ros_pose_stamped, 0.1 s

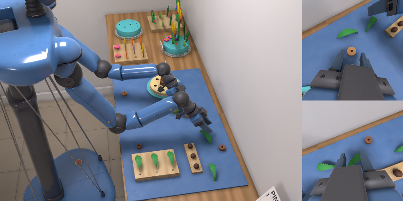R 667 -410 905, 56 -30 -77, -46 -89 1, 45. L 641 -218 889, 30 -60 -75, -89 -45 0, 50. Base. Camera -82 -1389 2193, 30 67 -68, 91 -41 0
right_pose: {position: {x: 0.6667, y: -0.4102, z: 0.9049}, orientation: {x: 0.914, y: -0.222, z: 0.328, w: 0.084}}
right_gripper: {position: 0.0449}
left_pose: {position: {x: 0.6405, y: -0.2179, z: 0.8893}, orientation: {x: 0.795, y: -0.491, z: 0.304, w: 0.187}}
left_gripper: {position: 0.0496}
base: {forward: 0.0000, left: 0.0000, turn_left: 0.000}

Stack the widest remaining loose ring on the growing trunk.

right_pose: {position: {x: 0.6836, y: -0.4631, z: 0.8962}, orientation: {x: 0.898, y: -0.261, z: 0.340, w: 0.102}}
left_pose: {position: {x: 0.6506, y: -0.2354, z: 0.8898}, orientation: {x: 0.790, y: -0.497, z: 0.302, w: 0.193}}
base: {forward: 0.0001, left: 0.0000, turn_left: 0.000}
